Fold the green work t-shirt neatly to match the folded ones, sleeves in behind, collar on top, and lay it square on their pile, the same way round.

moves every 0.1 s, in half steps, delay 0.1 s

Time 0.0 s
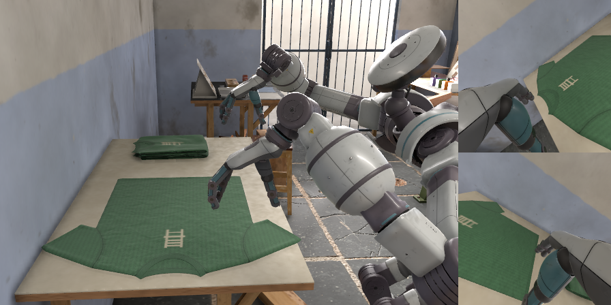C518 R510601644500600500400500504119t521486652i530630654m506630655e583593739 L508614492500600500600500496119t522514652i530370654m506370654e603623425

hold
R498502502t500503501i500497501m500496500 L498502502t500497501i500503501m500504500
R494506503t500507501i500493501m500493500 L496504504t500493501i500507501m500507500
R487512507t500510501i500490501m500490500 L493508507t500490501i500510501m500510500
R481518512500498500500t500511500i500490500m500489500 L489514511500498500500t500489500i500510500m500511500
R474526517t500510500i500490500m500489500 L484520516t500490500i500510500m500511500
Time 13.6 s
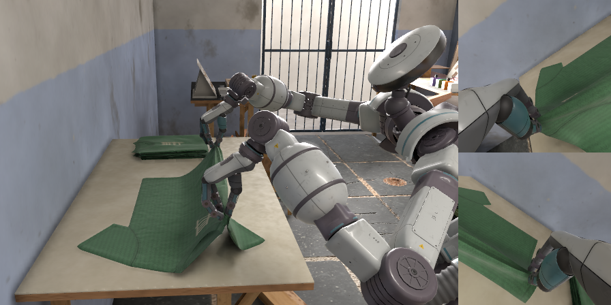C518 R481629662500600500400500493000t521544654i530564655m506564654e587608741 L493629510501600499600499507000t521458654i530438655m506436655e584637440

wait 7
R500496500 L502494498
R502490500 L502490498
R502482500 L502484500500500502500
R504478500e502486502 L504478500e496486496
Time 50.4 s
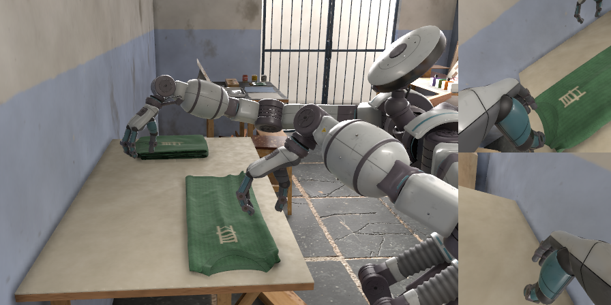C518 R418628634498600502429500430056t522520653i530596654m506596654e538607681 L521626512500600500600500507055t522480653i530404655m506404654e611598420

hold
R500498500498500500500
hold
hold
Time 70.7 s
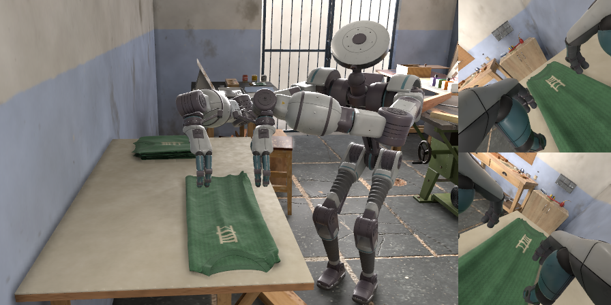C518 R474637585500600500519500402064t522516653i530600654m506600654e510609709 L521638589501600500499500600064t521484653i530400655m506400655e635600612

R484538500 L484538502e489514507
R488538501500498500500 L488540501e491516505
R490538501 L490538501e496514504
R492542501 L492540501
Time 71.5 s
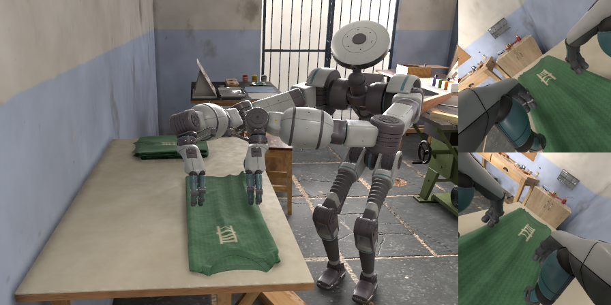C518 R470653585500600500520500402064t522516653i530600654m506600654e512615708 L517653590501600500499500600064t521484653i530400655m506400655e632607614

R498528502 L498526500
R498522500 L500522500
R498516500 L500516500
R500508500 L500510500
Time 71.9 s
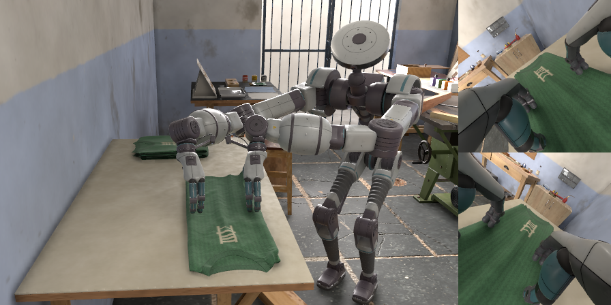C518 R469659585500600500520500402064t522516653i530600654m506600654e512618708 L516659590500600500499500600064t521484653i530400655m506400655e631611615

R500504500
hold
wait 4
R498500502
hold
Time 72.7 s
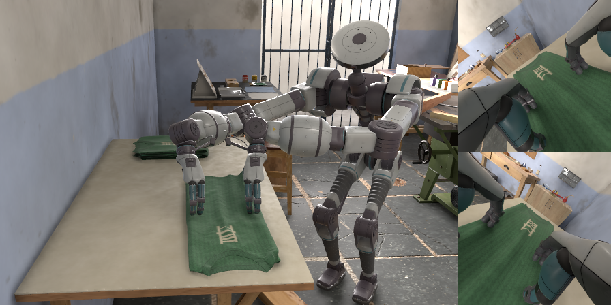C518 R469660585500600500520500402064t522516653i530600654m506600654e513618708 L516660590500600500499500600064t521484653i530400655m506400655e631611615

hold
hold
R502504500 L500504500
R502510500502502500500 L500512500500498502500
R500516500 L500518500
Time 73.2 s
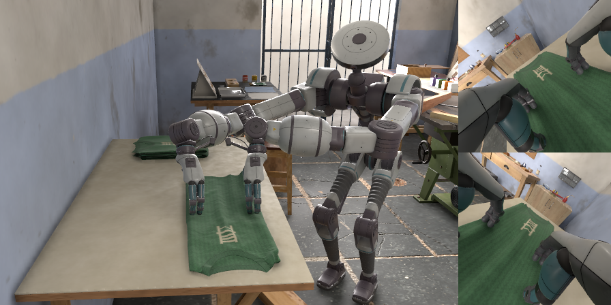C518 R469661585500600500519500402064t522516653i530600654m506600654e512619708 L516660590500600500498500600064t521484653i530400655m506400655e632612615

R500518500 L500518500
R500516500 L500514500
R500512500 L500514500m500499500
L500512500
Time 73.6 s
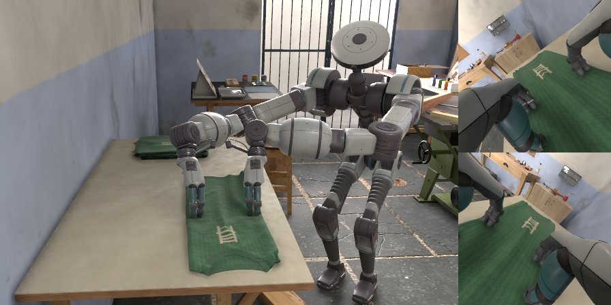C518 R469663585500600500519500402064t522516653i530600654m506600654e513620708 L516663590499600500498500600063t521484653i529400655m506400654e632613615

Li501499500
L500510498
hold
Lm500500501
Ri500501501
Lt499501500
R498512500m501500501
Rt499500500i501501500
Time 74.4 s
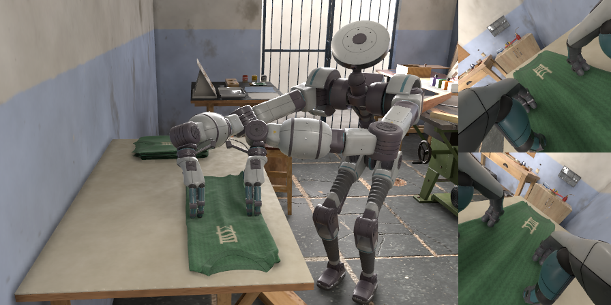C518 R469663585500600500519500402064t522516653i530600655m506600654e513620708 L516663590499600499498501600064t522484653i530400655m506400654e632613615

R500510500
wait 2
Rt500499501 L500508500i500499499
Rt500503501i500497500m500497500 Lt500497500i500503500m500503500
Rt500505500i500495500m500495500 L498510498t500495500i500505500m500505500
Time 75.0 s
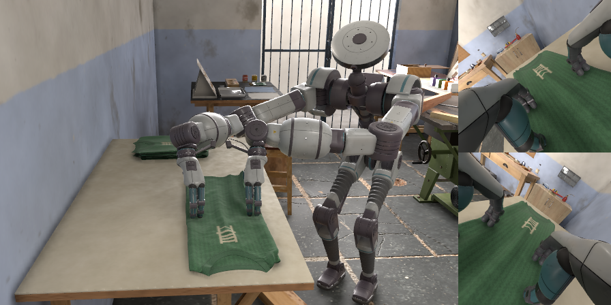C518 R469663585500600500518500402063t521516654i530600655m506600655e512620709 L516662590499600499498501600063t521484653i530400654m506400655e632613615

Ri500495500m500495500
Rt500504500i500495500m500495500 Lt500495500i500505500m500505500
R498510500t500504500i500495500m500495500 Lt500496500i500505500m500505500
Rt500504500i500494500m500495500 Lt500496500i500505500m500505500
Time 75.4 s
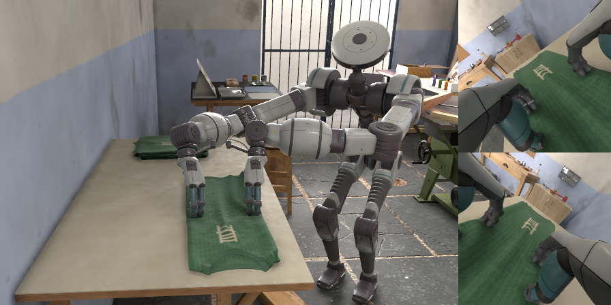C518 R470663585500600500519500402055t521520654i530596655m506595655e513620709 L516663590499600499498501600055t521480653i530405655m506405654e632613615

Rt500505500i500494500m500495500 Lt500496500i500505500m500505500
Rt500505500i500494500m500495500 L500510500t500495500i500505500m500505500
Rt500505500i500494500m500495500 Lt500495500i500505500m500505500
Rt500505500i500494500m500495500 Lt500495500i500505500m500505500
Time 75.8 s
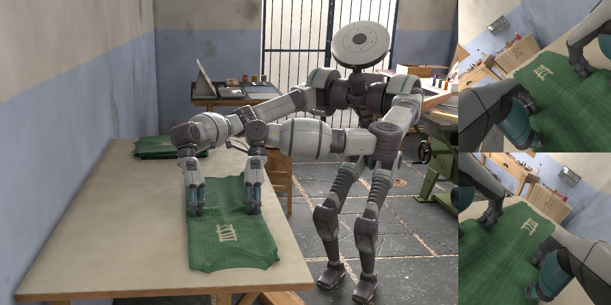C518 R469663585500600500519500402045t521524654i530589655m506590655e513620708 L516663590499600500498500600046t521477654i530410655m506410654e632613615

Rt500506500i500494500m499495500 Lt500495500i500505500m500505500
Rt500506500i500493500m499495500 Lt500495500i500505500m500505500
Rt500507499i500493499m500495500 Lt500494500i500505500m500505500
Rt500507499i500493499m500495500 Lt500494499i500505500m500505500
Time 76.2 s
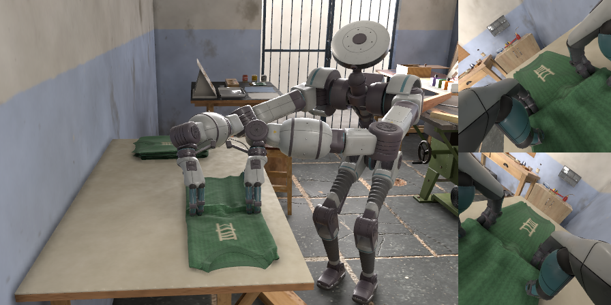C518 R469663585500600500519500402032t521530654i530581655m506584654e513620708 L516662590499600500498500600036t521472654i530416655m506416654e632613615

Rt500507499i500493499m500495500 Lt500494499i500505500m500505500
Ri500495500m500495500 Lt500494500i500506500m500505500
R498510500t501505500i500496500m500495500 Li500506500m500505500
Ri500495500m500495500 Lt500495500i500506500m500505500
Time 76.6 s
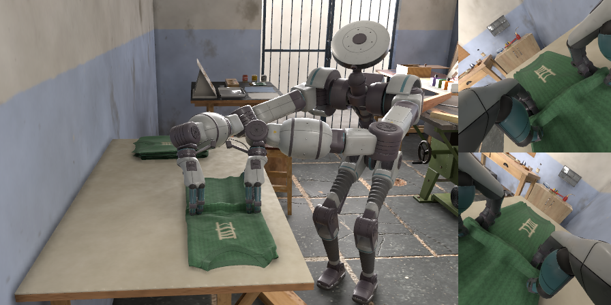C518 R469663585500600500519500402021t521535653i530575655m506578654e513620708 L516662590499600500498500600025t521467654i530422655m506422654e632613615

Rt500505500i500495500m500495500 Lt500493499i500506499m500505500
Rt500506500i500494500m500495500 L498510500t500493499i500507499m500505500
Rt500506500i500494500m500495500 Lt500494500i500506500m500505500
R498512500t500506500i500493500m500495500 Lt500495500m500505500
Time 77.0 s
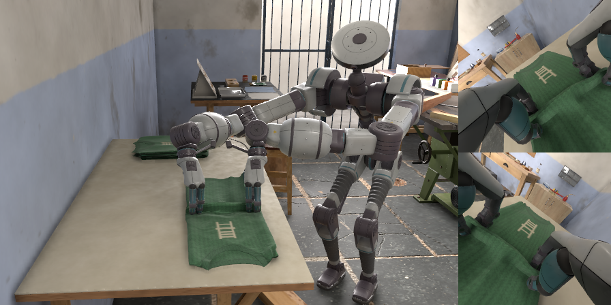C518 R469663585500600500519500402014t521538654i530571655m506573655e513620708 L516662590499600500498500600015t521463653i530428654m506427654e632613615

Rt500507500i500493500m500495500 Lt500494500i500505500m500505500
R498510500t500505499i500492499m500494500 Lt500493499i500507499m500505500
Rt500503499i500493498m500494500 Lt500495499m500505500
Ri500496499m500494500 L500510500t500497499i500503499m500506499
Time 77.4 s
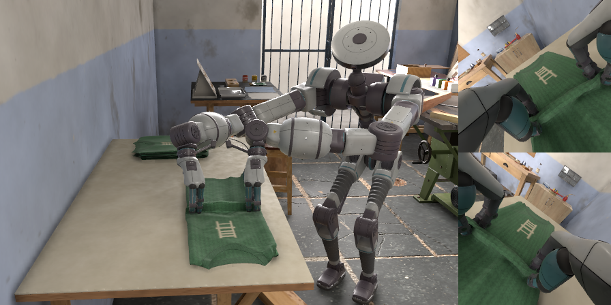C518 R469663585500600500519500402005t521540654i530563655m506567655e513620708 L516662590499600500498500600008t521461654i530432655m506432655e632613615

R498512500m500493499 Lt500494498i500503499m500501499
Rt501509498i500496499m500498499 Lt502482495i499511496m500504497
Rt502521494i499487495m501495497 Lt503471490i499518493m500507496
R498510500t503532489i498480492m501492495 Lt504466487i499521490m501510495
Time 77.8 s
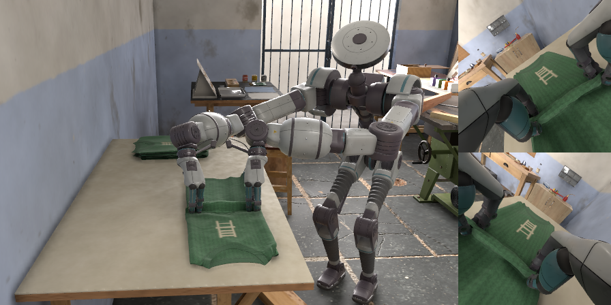C518 R470663585500600500519500402004t521539654i530563655m505565655e513620708 L516662590499600500498500600006t521459654i530434655m506433654e632613615

R498510500t504536486i498477489m501490494 Li499520491
Ri497478490
hold
Rm501490495 L498510500
hold
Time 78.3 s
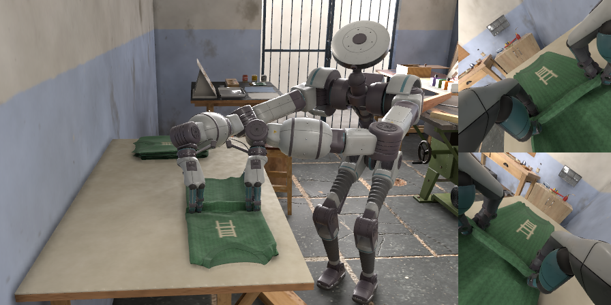C518 R469663585500600500519500402002t521541654i531561654m506565654e513620708 L516662590499600500498500600004t521458653i530434655m507433654e632613615

hold
hold
hold
hold
R498512500
hold
R498510500
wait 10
R498512500
hold
hold
R498506500 L498508498500502498500
R496500500500498500500 L498504498
R496494500 L498498500
R498486498 L498488500500500498500
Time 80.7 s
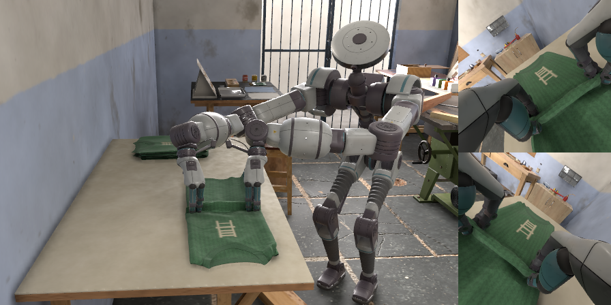C518 R469663585500600500519500402002t521541654i531561655m506565654e513620708 L516662590500600500498500600004t522458653i530434655m507433654e632613615

R500474500 L500478500
R500466500 L500468500
R500458500 L500460500
R500454500 L500452500
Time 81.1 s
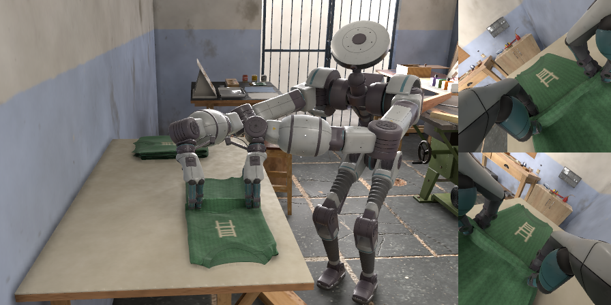C518 R469657585500600500520500402002t521541654i531561655m506565654e513616708 L516657590501600500498500600004t522458653i530434655m507433654e631610615

R500452500 L500452500e500468498
R500452500 L500452500
R500450500 L500452500
R500452500 L500452500
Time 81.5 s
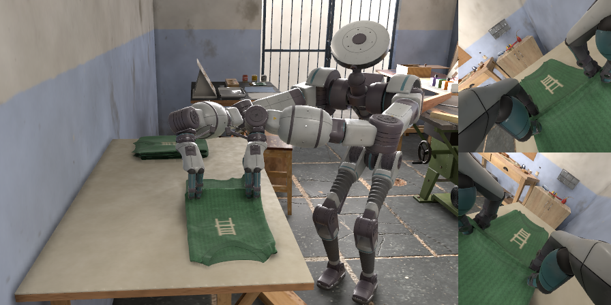C518 R469647585500600500519500402002t521541654i531561655m506564654e512611707 L516647590501600500498500600004t522458653i530434655m507433654e631604615

R500454500 L498452500
R500452498 L498452500
R500458500 L500458500
R500464500 L500466502
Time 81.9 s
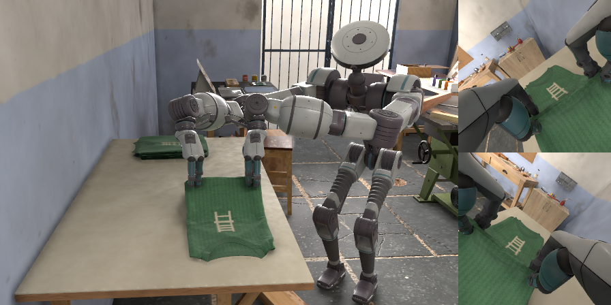C518 R469638585500600500520500402002t521541654i531561655m506564654e513607706 L516638590501600500498500600004t522458653i530434655m507433654e630601615

R500472500 L500472500
R500478500 L500476500e500480500
R500486500 L500484500
R500488500 L500490500
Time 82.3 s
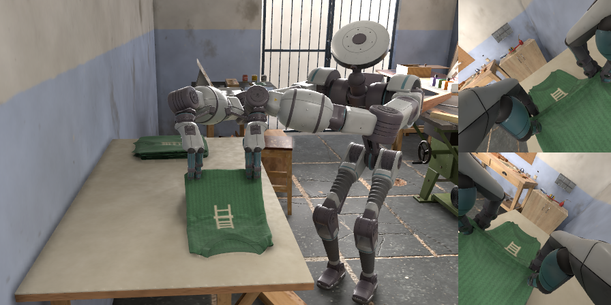C518 R469632585500600500520500402002t521541654i531561655m506564654e513603705 L516632590501600500498500600004t522458653i530434655m507433654e629597615

L500496500i498520491
hold
hold
hold
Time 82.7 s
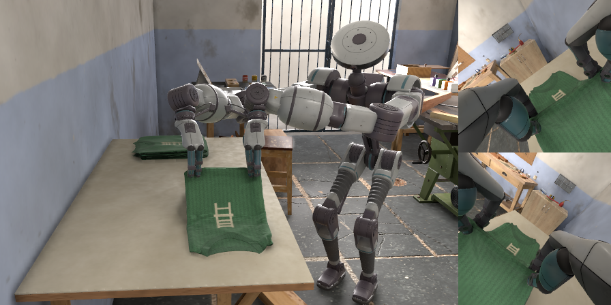C518 R469631585500600500520500402002t521541654i531561655m506564654e513602704 L516631590501600500498500600004t520458653i525434654m507434654e629596616

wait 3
R502496500 L500496500
R502492500498502498500 L502494500500500502500
R502488500 L502490502
R500486500498500500500 L502486502
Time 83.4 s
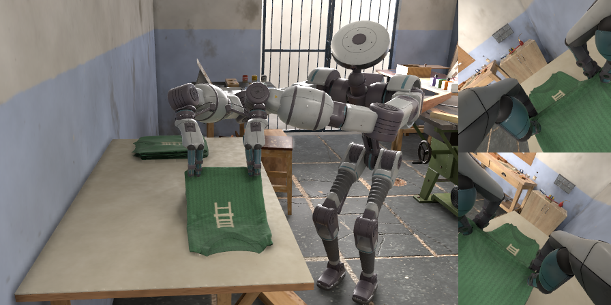C518 R469630585501600500519500402002t521541654i531561655m506564654e513602705 L516630590500600500499500600004t520458653i525434654m507434654e630596615

R502482500e497488506 L500482502498500500500
R500480502498500500500 L500478500
R500474502496500500500 L500474502498500500500
R500470502 L500470502496498500500
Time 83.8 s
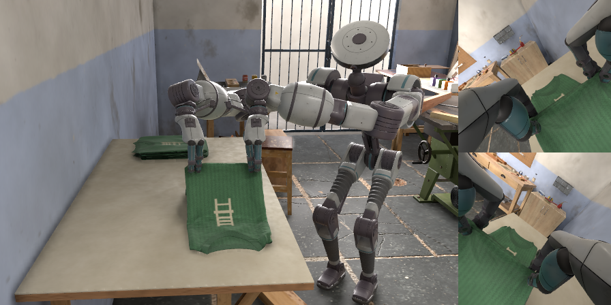C518 R469625585500600498519498402002t521541654i531561655m506565654e512600706 L516625590500600499498501600004t520458653i525434654m507434654e630594616

R500466502496500500500 L500466502
R500462502496500500500 L500460502496500500500
R500456504496500500500 L502456502494500499500
R502450504494500499500 L502452502494500499500e500464504
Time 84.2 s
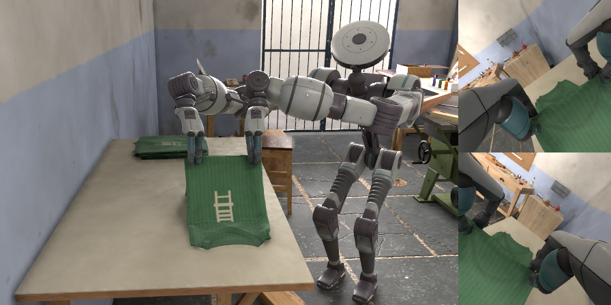C518 R469618585501600495519495402002t521541654i531561655m506565654e512597706 L516617591500600495498505600004t520458653i525434654m507434654e629590616

R500450504494500499500 L502452502494500499500e497452506
R500452504494500499500 L500448502e499444508
R500448502 L500448504496500500500e497448510
R500452504496500500500 L502450504494500499500
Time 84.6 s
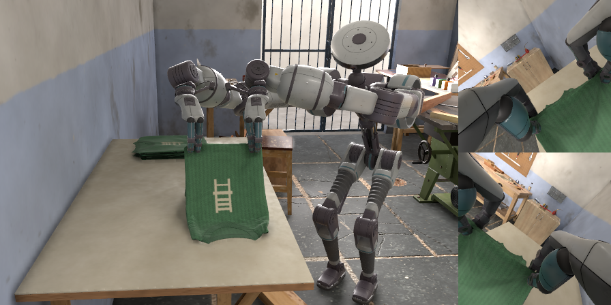C518 R469607586501600491519491402002t521541654i531561655m506565654e511593707 L516607591500600492498508600004t520458653i525434654m507434654e629579618

R502450502494500499500 L502450504494500499500
R500450504494500499500 L500450502494500499500
R500448504494500499500 L498448504494500499500
R499448506494500499500 L500450504494500499500e497454514
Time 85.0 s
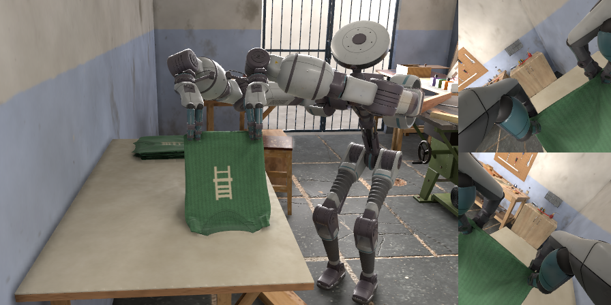C518 R469597586501599487519487403002t521541654i531561655m506565654e511588708 L516597591501599487498513599004t520458653i525434654m507434654e628574620

R499448506494502499500 L499448506494502499500i504521491e504442515
R499446508494502499500 L501446506494502499500e503448514
R501448508494502499500 L501446506496502500500e499460514
R499452508496502500500 L500450502496502500500
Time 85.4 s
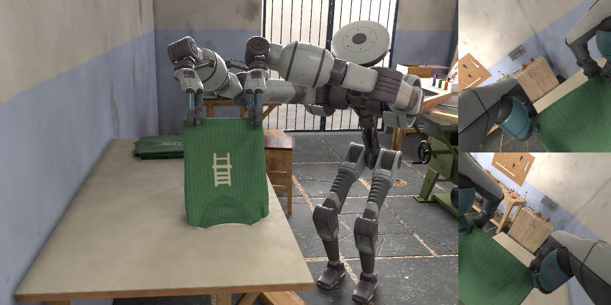C518 R469586588502599483518483403002t521541654i531561655m506565654e511584709 L516586593501599484499516599004t520458653i525434654m507434654e628563623

R499452506496502500500 L498452500494502499500
R499454506494502499500 L500454500494502499500
R499458506494504499500 L502458500494504499500
R498458504494506499500 L498460496494506499500
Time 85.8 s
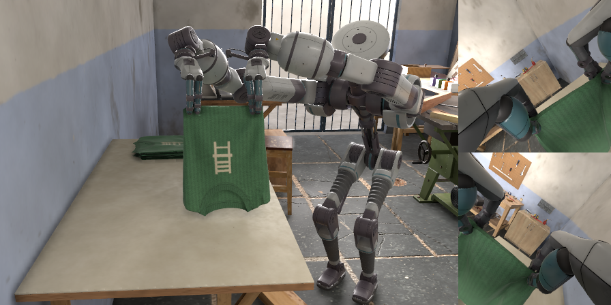C518 R469577589502598479516479403002t521541654i531561655m506565655e511580710 L516576592501598480501520598003t520458653i525434655m507434654e628559625

R496460502494510499500e494486515 L495462487494510499500
R492462501494514499500 L492462477494514501500
R488464501494518499500 L491464469492518501500
R488468497492522501500 L490466463492522501500
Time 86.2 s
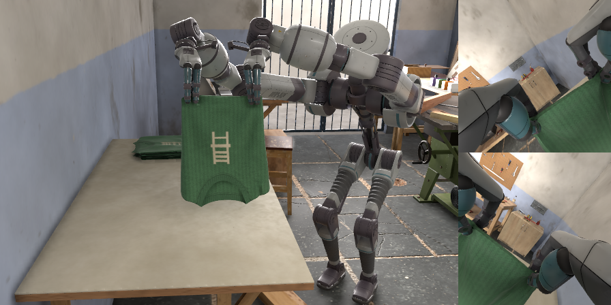C518 R468569589501597476508476403002t521541654i531561655m506565655e510578712 L515569589500597476509524597003t520457653i525433655m507434654e628556626

R490472495492522501500 L488472459494522501500
R493478493494522501500 L491476457494522501500
R497484492494520501500 L492484459494520501500
R501490488494518501500 L496490461494518501500
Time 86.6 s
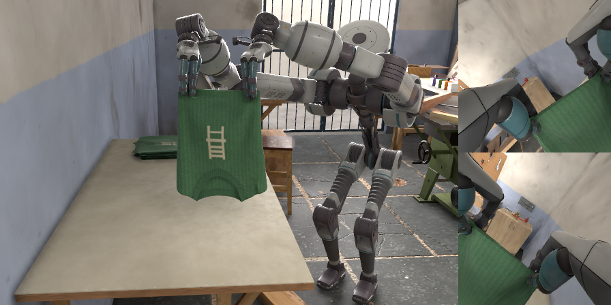C518 R466564588496596472493472404002t521541654i531561655m506565655e508578714 L512564580496596472524528593003t520457653i525433655m507434654e631555624

R503494486494514501500 L498494462496516502500
R504496484496514502500 L500496460496514504500
R504496482496514502500 L500496458496514504500
R506494479496514502500 L498498458496516504500
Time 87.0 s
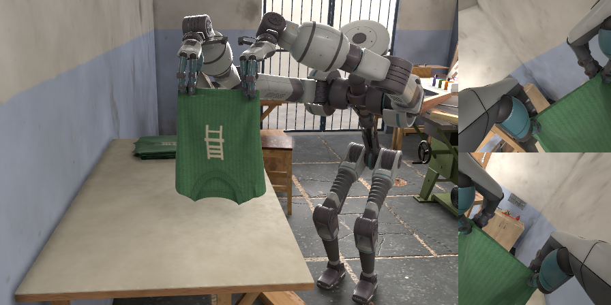C518 R466562584491595469482468407002t520541654i531561655m506565655e508579715 L511562571491595469535532588003t521457653i525433655m507434654e635557621

R507496477496514502500 L499496454496514502500
R507496475496514502500 L499496452496514502500
R505498472496514502500 L499496452496514504500m500509496
R505496470496514504500e512492485 L499498450496514504500
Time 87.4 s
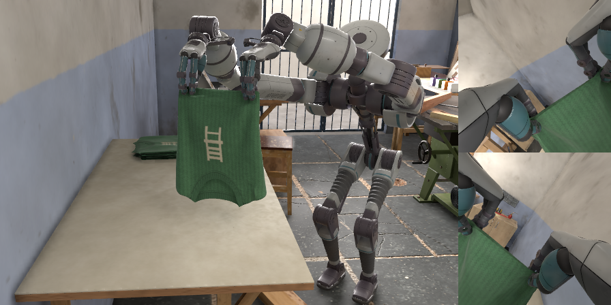C518 R467562580488594468474465410002t520541654i531561655m506565655e509579713 L511561562488594468542534584003t521457653i525433655m507434654e637559619

R508496467496514504500e514488485 L502498448496512504500
R510496467496512502500 L502498448496512502500
R508496465496512502500 L502498446496512502500
R510496463496512502500 L500498448496512504500
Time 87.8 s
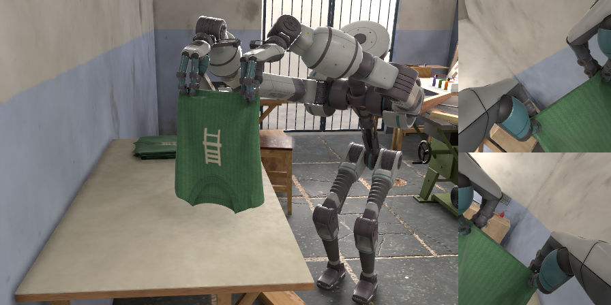C518 R468561573484593466466463414002t520541654i531561655m506565655e512577709 L510561551484593467550537579003t521457653i525433655m506434654e637562618

R508500465498510504500 L499498450496510504500e498502500
R508498467498508504500 L501498452496508502500
R505498470498508502500 L500498458498508502500
R505496472498508502500 L500500464498508502500
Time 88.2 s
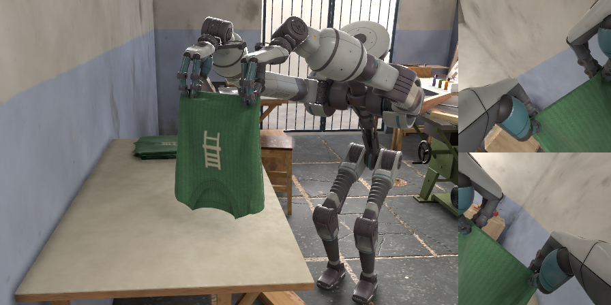C518 R470561565480592466460461417002t520541654i531561655m506565655e519574702 L510561540480592467555539574003t521457653i525433655m506434654e635563618

R505498474498506502500 L501500470
R506500479498504502500 L501500472498504502500
R502500484498504502500 L501500476
R501500486 L500500482498502502500
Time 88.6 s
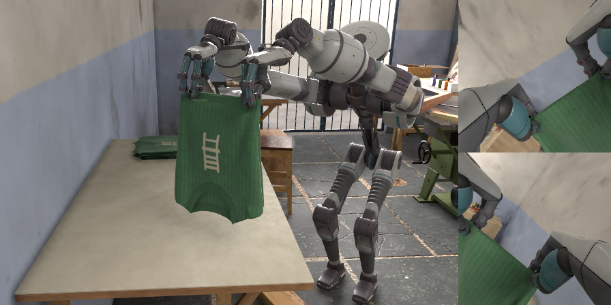C518 R470561560478591466457460419002t520541654i531561655m506565655e524572698 L510561534478592467557540572003t521457653i525433655m506434654e633564620

R503498490500502500500 L499498490
R501498494500502500500 L501498492
hold
hold
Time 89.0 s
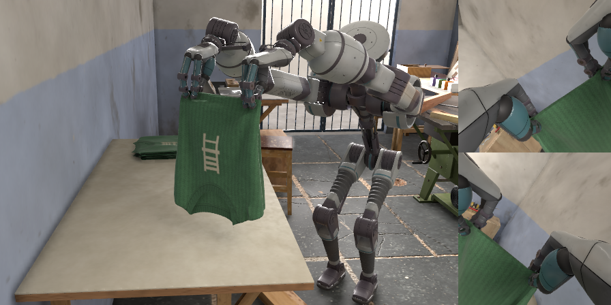C518 R471561558478591466456459420002t520541654i531561654m506565655e526571696 L510561532477591466557541571003t521457653i525433655m506434654e632564620

R500500500 L500500500
L500500500500502500500
hold
hold
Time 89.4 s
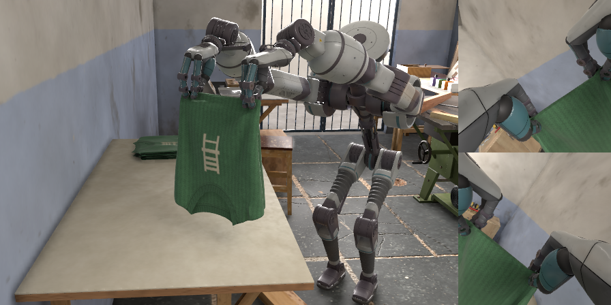C518 R471561558478591466456459420002t520541654i531561654m506565655e526571696 L510561532477591466558541571003t521457653i525433655m506434654e632564620

L502500500
hold
hold
hold
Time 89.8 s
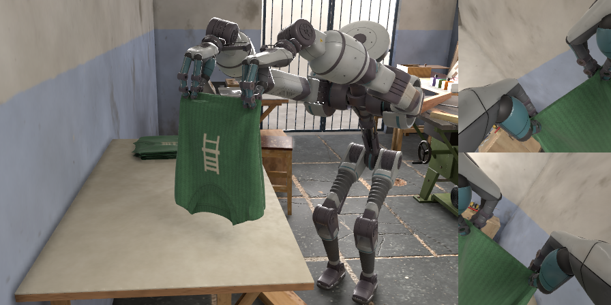C518 R471561558478591466456459420002t520541654i531561655m506565655e526571696 L510561532477591466558541571003t521457653i525433655m506434654e632564620

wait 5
B500500498
B500500491
B500500480
B500500468
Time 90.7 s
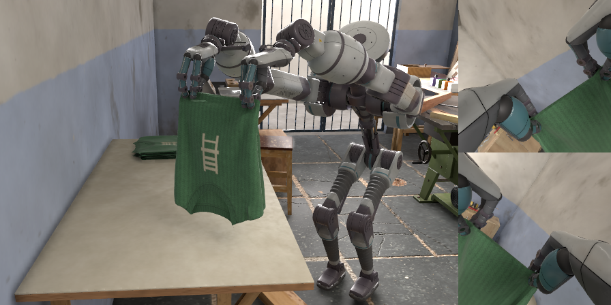C518 R469561559477591466456459420002t520541654i531561654m506565655e526571697 L508561533477591467558541570003t521457653i525433655m506434654e631564620

B500500458
B500500448
B500500440
B500500432
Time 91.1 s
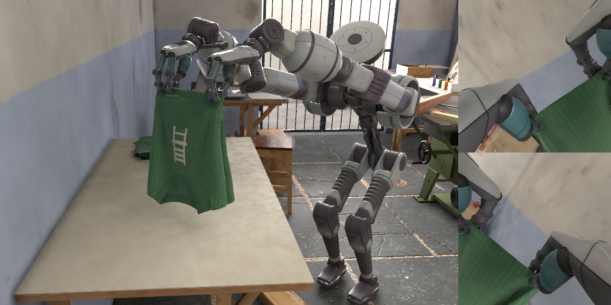C518 R442561588473591470445459427002t519541654i531561654m506565655e516571720 L477561557472591470568540562003t522457653i525433655m506434654e607564627

B500500427
B500500422
Lm500509496 B500500419
B500500417
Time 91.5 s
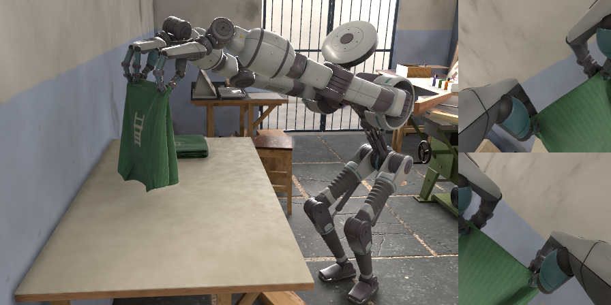C518 R412561632468591475433459438002t519541654i531561654m506565655e510571744 L441561595467591476578540548003t522457653i525433655m506434654e585564638

B500500417
Lt503468488 B500500419
B500500423
Rt507535487 B500500428
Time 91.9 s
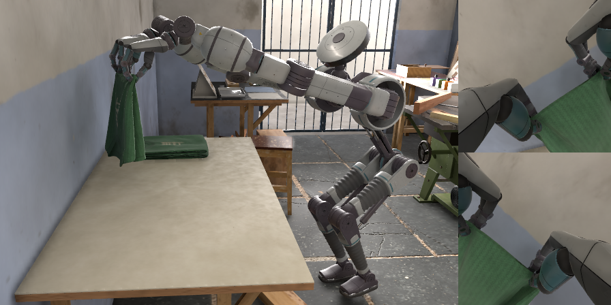C518 R385561704462591484419459458002t518541654i531561654m506566655e509571791 L403561660462591485588540526002t523456653i525432655m505435654e550564667

Li504524490 B500500435
Lm501509495 B500500443
Rm500488494 B500500451
B500500461
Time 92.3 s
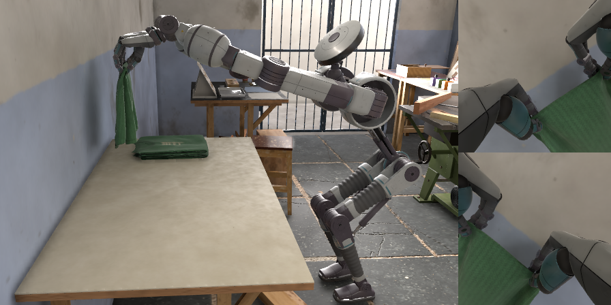C518 R378561751460591490413459472001t517541654i531560654m506566655e513571812 L388561705460591491591540511002t525456653i528431656m505435654e537564684

L500498498500500500500 B500500472
B500500483
L500500496
hold
